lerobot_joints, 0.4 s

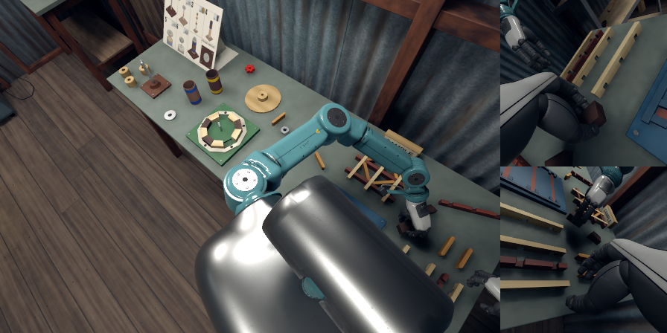R joints 76 64 -87 101 102 -47 -41, 456 -256 90, 0 -1 -100, 39 92 0, 40, tips 15 19 124, 21 74 126, 4 74 125. L joints 87 16 -109 76 119 -41 -56, 461 -18 49, 0 0 -100, 14 99 0, 23, tips 15 -27 124, 21 -65 125, 4 -65 125. Torso joints 363. Base. Camera -4 3 967, 15 44 -88, 85 -52 -12
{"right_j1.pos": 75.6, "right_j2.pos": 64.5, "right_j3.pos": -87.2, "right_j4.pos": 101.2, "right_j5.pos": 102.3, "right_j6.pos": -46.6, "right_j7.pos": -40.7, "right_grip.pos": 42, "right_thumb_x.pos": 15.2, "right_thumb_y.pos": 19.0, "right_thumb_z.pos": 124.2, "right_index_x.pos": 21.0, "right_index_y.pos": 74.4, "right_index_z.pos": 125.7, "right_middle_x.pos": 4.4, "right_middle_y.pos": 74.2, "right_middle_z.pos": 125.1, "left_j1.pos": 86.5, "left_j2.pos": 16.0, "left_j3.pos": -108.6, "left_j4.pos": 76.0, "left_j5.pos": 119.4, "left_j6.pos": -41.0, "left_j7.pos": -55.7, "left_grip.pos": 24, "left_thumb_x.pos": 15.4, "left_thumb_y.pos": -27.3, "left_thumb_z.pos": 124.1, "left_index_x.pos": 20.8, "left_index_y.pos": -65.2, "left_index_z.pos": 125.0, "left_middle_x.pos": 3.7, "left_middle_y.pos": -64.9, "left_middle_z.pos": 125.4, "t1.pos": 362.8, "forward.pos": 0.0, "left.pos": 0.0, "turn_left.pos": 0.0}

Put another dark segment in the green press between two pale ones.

{"right_j1.pos": 78.1, "right_j2.pos": 48.0, "right_j3.pos": -87.5, "right_j4.pos": 92.7, "right_j5.pos": 97.6, "right_j6.pos": -47.9, "right_j7.pos": -33.9, "right_grip.pos": 42, "right_thumb_x.pos": 15.1, "right_thumb_y.pos": 19.3, "right_thumb_z.pos": 124.2, "right_index_x.pos": 21.0, "right_index_y.pos": 74.3, "right_index_z.pos": 125.7, "right_middle_x.pos": 4.4, "right_middle_y.pos": 74.8, "right_middle_z.pos": 125.9, "left_j1.pos": 97.1, "left_j2.pos": 30.7, "left_j3.pos": -113.9, "left_j4.pos": 93.3, "left_j5.pos": 117.0, "left_j6.pos": -34.9, "left_j7.pos": -41.3, "left_grip.pos": 8, "left_thumb_x.pos": 16.7, "left_thumb_y.pos": -44.2, "left_thumb_z.pos": 119.4, "left_index_x.pos": 20.1, "left_index_y.pos": -54.3, "left_index_z.pos": 121.9, "left_middle_x.pos": 4.0, "left_middle_y.pos": -58.0, "left_middle_z.pos": 123.1, "t1.pos": 362.3, "forward.pos": -0.1, "left.pos": 0.2, "turn_left.pos": 0.0}
